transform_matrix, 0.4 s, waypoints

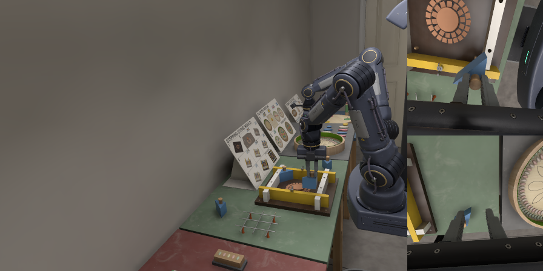R 392 -330 1017, 0 0 -100, -1 -100 0, 36. L 310 94 974, 0 0 -100, -100 -7 0, 18. Base. Camera 100 1275 1564, 49 -82 -30, -87 -48 -13
right matrix: 1.000 -0.007 -0.001 0.392 -0.007 -1.000 0.000 -0.330 -0.001 0.000 -1.000 1.017; gripper: 0.036
left matrix: 0.071 -0.997 -0.004 0.310 -0.997 -0.071 0.001 0.094 -0.001 0.004 -1.000 0.974; gripper: 0.018
base: 0.000 0.000 0.000

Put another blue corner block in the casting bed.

right matrix: 1.000 -0.007 -0.001 0.392 -0.007 -1.000 0.001 -0.330 -0.001 -0.001 -1.000 1.017
left matrix: -0.002 -1.000 -0.001 0.309 -1.000 0.002 0.001 0.087 -0.001 0.001 -1.000 0.964; gripper: 0.000
